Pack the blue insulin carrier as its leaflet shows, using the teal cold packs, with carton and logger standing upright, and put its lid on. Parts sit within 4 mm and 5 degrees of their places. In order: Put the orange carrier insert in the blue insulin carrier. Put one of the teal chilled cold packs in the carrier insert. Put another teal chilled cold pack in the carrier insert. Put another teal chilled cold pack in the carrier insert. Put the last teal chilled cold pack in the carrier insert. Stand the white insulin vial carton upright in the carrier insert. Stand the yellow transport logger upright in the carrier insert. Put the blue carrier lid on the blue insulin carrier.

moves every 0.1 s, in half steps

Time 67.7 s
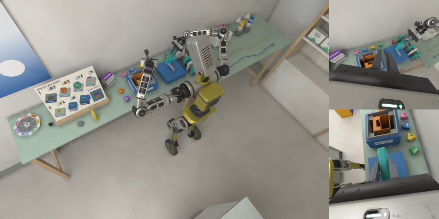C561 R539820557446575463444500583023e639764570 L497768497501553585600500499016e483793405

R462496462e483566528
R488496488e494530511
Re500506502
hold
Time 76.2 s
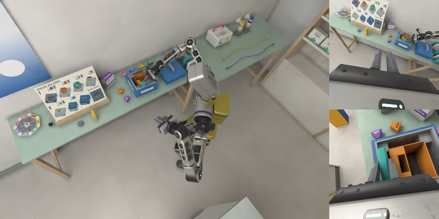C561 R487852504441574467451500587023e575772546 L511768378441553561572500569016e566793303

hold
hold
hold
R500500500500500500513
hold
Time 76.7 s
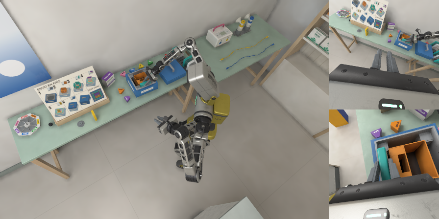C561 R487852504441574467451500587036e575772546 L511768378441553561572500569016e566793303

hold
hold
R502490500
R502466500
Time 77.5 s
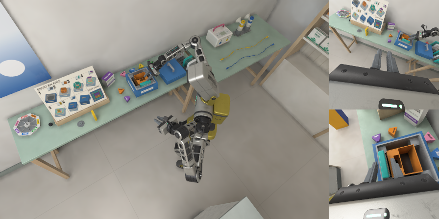C561 R491839509440574470454500589036e584771549 L511768378441553561572500569016e566793303

R556486581500522500540
R561498590500532500540
R561504586500536498540
R555506579500532498540e583552519
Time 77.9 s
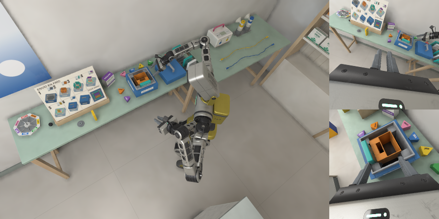C561 R502838526435574482473500596078e604775554 L511768378441553561572500569016e566793303

R550506574500530500500e585586519
R540506562502526500500e570634516
R528504544502518498500
R525506538500516498500e521662484
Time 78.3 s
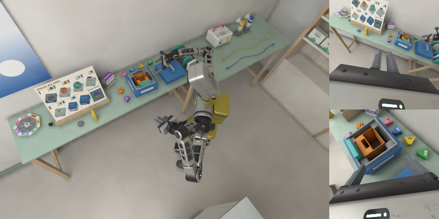C561 R511838539433574494491500600109e618802557 L511768378441553561572500569016e566793303

R528506540500516500500e516614477
R533506545502520498500e523568480
R545504565502526498500
R558504585500534500500
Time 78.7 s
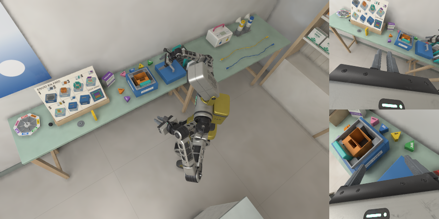C561 R518839549433574504506500600109e623822552 L511768378441553561572500569016e566793303

R567508595500540500500
R569508597502540498500
R569506597502540498500
R569506597500540500500
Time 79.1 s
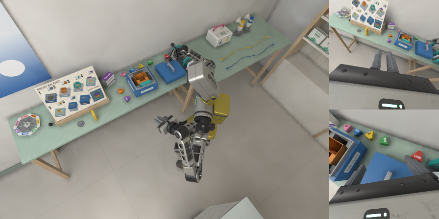C561 R535841572438574525538500593109e631832545 L511768378441553561572500569016e566793303

R571506597500540500500
R570506595500538498500e526500489
R570506595500538498500e523492494
R570504595502540500500
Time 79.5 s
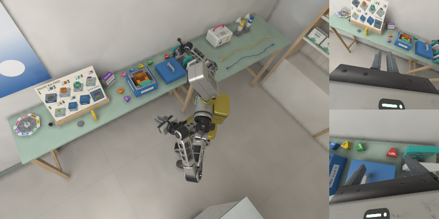C561 R550842593448575541563501578109e636834541 L511768378441553561572500569016e566793303

R570506593502538500500
R568506591502534500500
R559504579500526500500
R548502562500516500500
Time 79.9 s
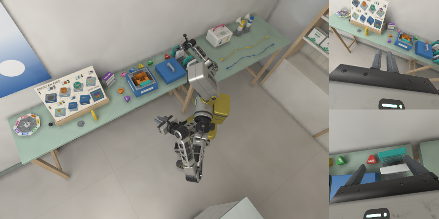C561 R564843611458575552578501562109e637835541 L511768378441553561572500569016e566793303

R530500541
R517500523
hold
hold
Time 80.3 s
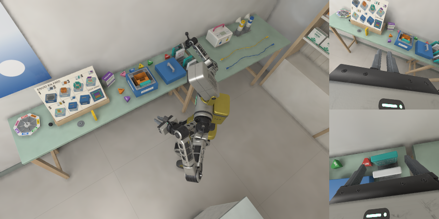C561 R567843615459574553579501561109e637834541 L511768378441553561572500569016e566793303

R500500500
hold
R498502502
R490512510
R481524520502500498500
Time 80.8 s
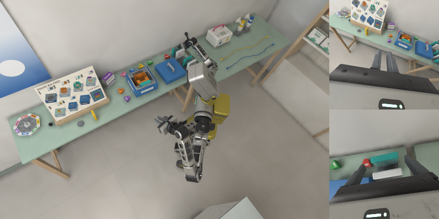C561 R566845617459574553579500561109e636834542 L511768378441553561572500569016e566793303

R478534524
R480538524
R485530517
R492520510
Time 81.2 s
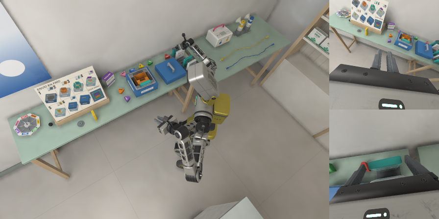C561 R562852621460574553579499561109e633833543 L511768378441553561572500569016e566793303

R497510505
R498504502
hold
hold
R498506502
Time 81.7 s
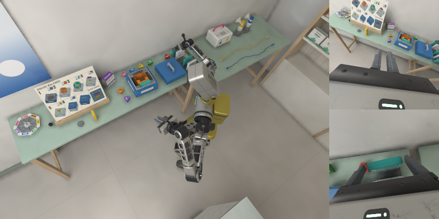C561 R562853622460574553579499561109e633833544 L511768378441553561572500569016e566793303

R495514505
R493516507498500502500
R495512507
R496508503
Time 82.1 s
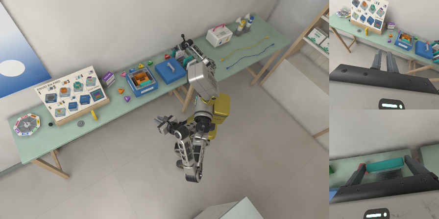C561 R561856623459574553579500561109e632833544 L511768378441553561572500569016e566793303

R498504500
hold
hold
R500500500500500500460
R500500500500500500460
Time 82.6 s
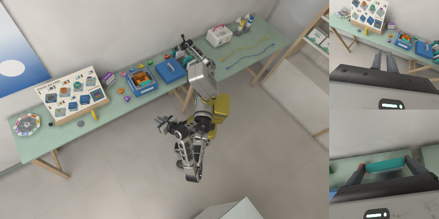C561 R561856623459574553579500561109e632833544 L511768378441553561572500569016e566793303

R500500500500500500460
R500500500500500500490
R500496500500500500490
R500480500500500500490
R500458500
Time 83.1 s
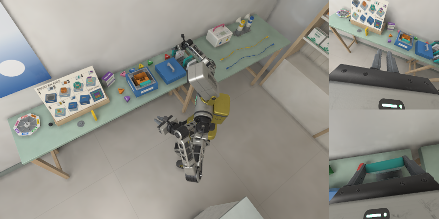C561 R561855623459575553579501561099e632833544 L511768378441553561572500569016e566793303

R500430500
R500408500
R498396498
R495394493500498500500
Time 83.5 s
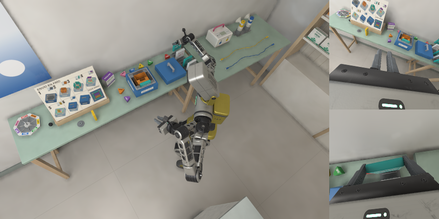C561 R561837623459574553579501561099e630826548 L511768378441553561572500569016e566793303

R481408477500490500500
R468428459502480500500
R454456439502472500500
R443478425500466500500
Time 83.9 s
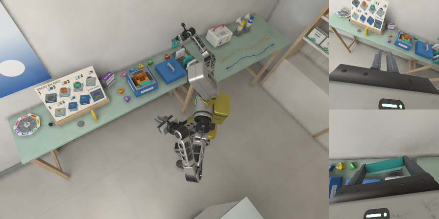C561 R554821615453574547570500571099e628820551 L511768378441553561572500569016e566793303

R438492420500462500500
R438496418500460502500
R440498416500462502500
R440500416500462500500
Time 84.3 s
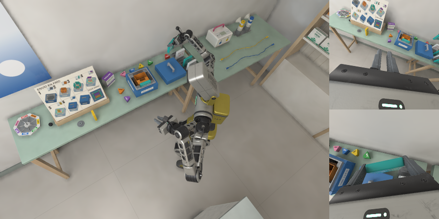C561 R542820599442574534550500587099e627819552 L511768378441553561572500569016e566793303

R440500416498462500500
R440498416498462500500
R442498415500462500500e490466512
R442498415500460502500
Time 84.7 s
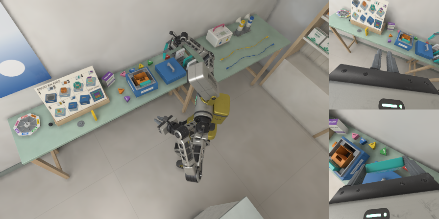C561 R528820578435575513520500598099e624814554 L511768378441553561572500569016e566793303

R442500417500462502500
R442498417500462502500
R444498415500462500500
R444498417500462500500
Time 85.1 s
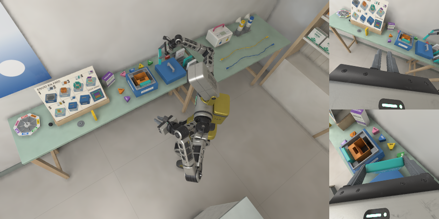C561 R516820562433574496495500600099e620802557 L511768378441553561572500569016e566793303

R444498417500462500500
R444498417500462502500e451408497
R444500417500464502500
R444504419498466500500
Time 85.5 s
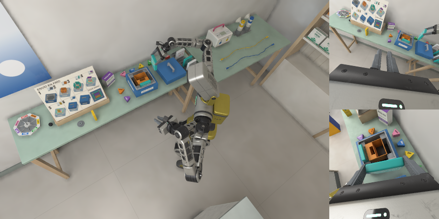C561 R503821541438575476463500593099e609782556 L511768378441553561572500569016e566793303

R448508430500474502500
R457514445500484502500
R475514466
R489512486
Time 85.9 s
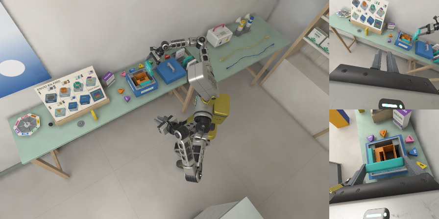C561 R494823529442575467451500587099e597774554 L511768378441553561572500569016e566793303

R496508499
hold
hold
hold
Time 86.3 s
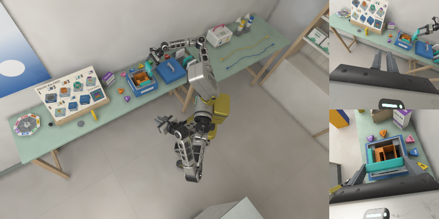C561 R493825528442574467451500587099e597774554 L511768378441553561572500569016e566793303

R502516500
R502536500
R502546500
R500546500
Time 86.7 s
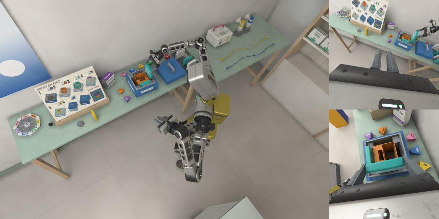C561 R494833528442574467451500587099e596776554 L511768378441553561572500569016e566793303

R500548500
R500548500
R502548500
R502546502
